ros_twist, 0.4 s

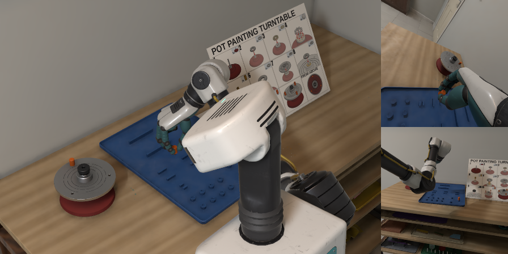R 556 -314 884, -1 0 -100, 51 86 0, 5, tips 16 35 124, 24 55 125, 6 56 125, -10 43 56, -22 42 51. Base. Camera -356 542 1930, 56 -56 -62, -71 -71 0

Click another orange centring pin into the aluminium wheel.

twist: {linear: {x: 0.137, y: 0.189, z: 0.000}, angular: {x: 0.00, y: 0.00, z: -0.23}}
gripper: {position: 0.000}
thumb: {thumb_x: 0.000, thumb_y: 0.003, thumb_z: -0.002}
index: {index_x: 0.000, index_y: 0.000, index_z: 0.000}
middle: {middle_x: 0.000, middle_y: -0.003, middle_z: -0.003}
ring: {ring_x: 0.000, ring_y: 0.000, ring_z: 0.000}
little: {little_x: 0.000, little_y: 0.000, little_z: 0.000}
cmd_vel: {linear: {x: 0.000, y: 0.000}, angular: {z: 0.000}}
